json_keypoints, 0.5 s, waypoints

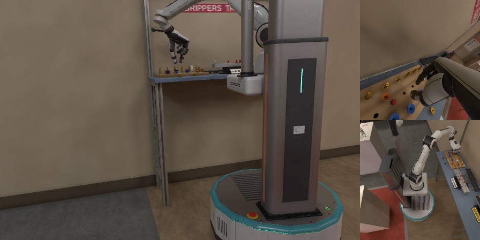R 562 406 956, 2 -4 -100, 60 -80 4, 8, tips 31 43 178, 30 88 178, 8 57 91, -14 53 83, -30 53 78. Base. Camera -1203 552 934, 97 -7 -21, -9 -100 -5
{"arm": {"points": [560.1, 410.4, 1075.4, 554.2, 416.9, 955.0, 570.8, 394.9, 956.1], "thumb": [30.7, 43.4, 177.5], "index": [29.8, 87.9, 177.8], "middle": [7.6, 56.7, 90.8], "ring": [-13.6, 53.4, 83.4], "little": [-30.0, 53.1, 77.8]}, "base": [0.0, 0.0, 0.000]}

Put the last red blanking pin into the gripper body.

{"arm": {"points": [559.1, 474.6, 1038.0, 553.9, 481.9, 917.6, 567.4, 458.0, 918.7], "thumb": [30.6, 43.6, 177.5], "index": [29.8, 88.7, 177.8], "middle": [7.6, 56.7, 90.7], "ring": [-14.4, 52.6, 84.3], "little": [-29.1, 52.8, 78.1]}}
